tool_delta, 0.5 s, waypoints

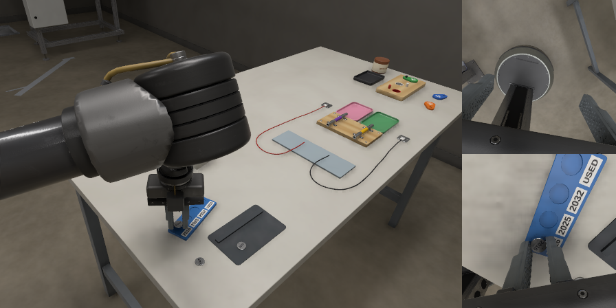R -87 554 508, 0 100 0, 100 0 9, 20. L -622 263 505, 0 100 0, 100 0 9, 110. Camera 581, 3 58 81, 100 -5 0

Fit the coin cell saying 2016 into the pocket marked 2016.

R497501508500500500498 L500500500
